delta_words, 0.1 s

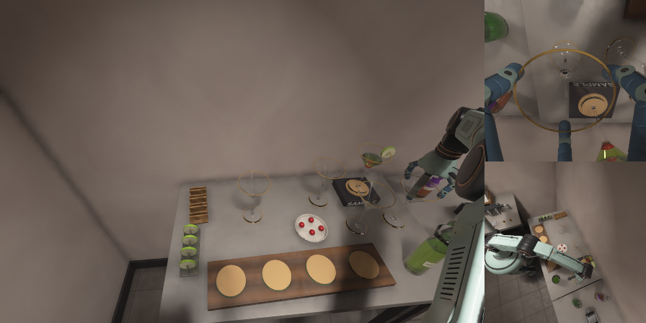R 592 557 494, 0 100 0, -90 0 43, 102, tips 0 -63 147, 50 28 147, -50 28 147. Base. Camera 751, 0 66 75, 100 0 0

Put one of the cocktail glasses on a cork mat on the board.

R left 3 up 23 near 4 close 15t500506500i491495500m508495500
